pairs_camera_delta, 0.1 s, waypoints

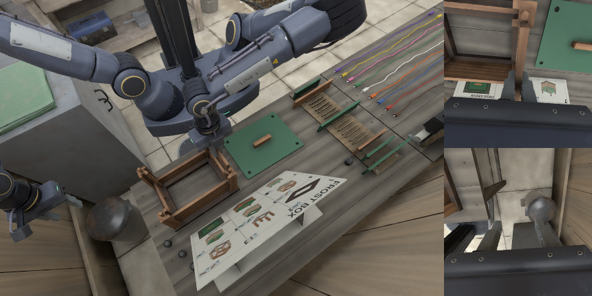R -443 178 603, 9 46 88, -84 51 -19, 56. L -16 11 658, 16 56 82, 84 -51 19, 8. Base. Camera 777, -9 -46 -88

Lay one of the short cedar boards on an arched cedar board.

R: position x=+1 y=-1 z=+0 rotation rx=+0.3 ry=+0.4 rz=+0.1 | L: position x=+0 y=+2 z=+5 rotation rx=+0.1 ry=+0.0 rz=-0.2 grip=-8 | base forward=+0 left=+0 turn_left=+0.0
